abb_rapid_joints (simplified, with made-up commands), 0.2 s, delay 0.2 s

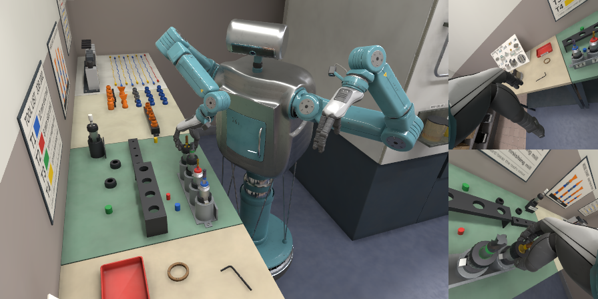R joints 139 -1 -117 106 113 -94 162, 415 -59 984, 0 0 -100, 32 -95 0, 33, tips 9 24 124, 25 71 126, 7 73 125. L joints 35 90 35 120 102 -109 32, 339 411 1181, 0 0 -100, -100 0 0, 96, tips 15 12 123, 21 -106 124, 4 -106 125. Torso joints 235. Base. Camera 1114 686 1604, -66 -54 -52, -65 76 4
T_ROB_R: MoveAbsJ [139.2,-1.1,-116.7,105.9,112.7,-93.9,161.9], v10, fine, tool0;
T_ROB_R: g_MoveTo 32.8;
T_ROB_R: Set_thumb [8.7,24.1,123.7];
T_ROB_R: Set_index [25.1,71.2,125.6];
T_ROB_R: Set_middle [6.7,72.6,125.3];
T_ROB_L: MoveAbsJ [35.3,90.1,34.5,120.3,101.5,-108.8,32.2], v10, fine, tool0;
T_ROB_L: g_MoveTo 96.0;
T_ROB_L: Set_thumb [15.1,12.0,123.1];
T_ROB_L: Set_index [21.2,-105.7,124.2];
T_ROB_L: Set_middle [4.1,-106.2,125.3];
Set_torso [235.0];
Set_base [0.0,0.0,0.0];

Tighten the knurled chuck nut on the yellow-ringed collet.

T_ROB_R: MoveAbsJ [138.0,-1.7,-116.6,102.4,115.6,-96.3,165.4], v80, fine, tool0;
T_ROB_R: g_MoveTo 17.1;
T_ROB_R: Set_thumb [16.6,37.5,120.5];
T_ROB_R: Set_index [23.0,62.9,123.5];
T_ROB_R: Set_middle [5.9,64.8,123.1];
T_ROB_L: MoveAbsJ [35.4,90.1,34.6,120.1,101.6,-108.9,32.1], v10, fine, tool0;
Set_base [0.1,0.2,0.0];
